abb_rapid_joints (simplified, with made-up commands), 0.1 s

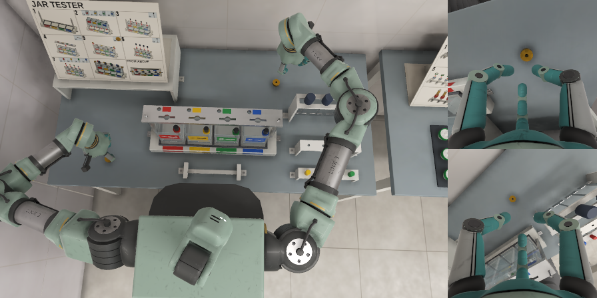R joints 98 29 -104 67 -122 99 -16, 649 -265 261, 14 -16 -98, -91 -40 -6, 45, tips 0 -31 146, 26 15 146, -26 15 146. L joints 43 74 -67 117 -137 90 124, 354 403 84, 0 0 -100, -31 95 0, 35, tips 0 27 145, 22 -12 144, -22 -13 144. Torso joints 418. Base. Camera 80 -44 1283, 24 0 -97, 3 -100 0
T_ROB_R: MoveAbsJ [97.9,29.0,-104.1,66.7,-122.2,99.1,-16.0], v10, fine, tool0;
T_ROB_R: g_MoveTo 45.1;
T_ROB_R: Set_thumb [0.0,-31.1,146.3];
T_ROB_R: Set_index [26.4,15.1,145.9];
T_ROB_R: Set_middle [-26.2,15.0,146.0];
T_ROB_L: MoveAbsJ [43.4,74.5,-66.7,116.8,-137.3,90.4,123.8], v10, fine, tool0;
T_ROB_L: g_MoveTo 35.1;
T_ROB_L: Set_thumb [0.0,26.8,144.9];
T_ROB_L: Set_index [21.5,-12.4,144.2];
T_ROB_L: Set_middle [-21.7,-12.5,144.4];
Set_torso [417.6];
Set_base [0.0,0.0,0.0];

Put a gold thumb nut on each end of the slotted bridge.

T_ROB_R: MoveAbsJ [90.7,29.2,-105.3,66.5,-121.3,84.7,-41.2], v400, fine, tool0;
T_ROB_R: g_MoveTo 47.1;
T_ROB_R: Set_thumb [0.0,-31.4,146.8];
T_ROB_R: Set_index [26.9,15.9,146.5];
T_ROB_R: Set_middle [-26.9,15.8,146.6];
T_ROB_L: MoveAbsJ [37.1,74.5,-67.1,113.4,-137.6,81.6,126.8], v300, fine, tool0;
T_ROB_L: g_MoveTo 47.1;
T_ROB_L: Set_thumb [0.0,31.1,146.5];
T_ROB_L: Set_index [27.6,-15.3,146.0];
T_ROB_L: Set_middle [-26.9,-15.6,146.1];
Set_base [0.1,-0.1,0.0];
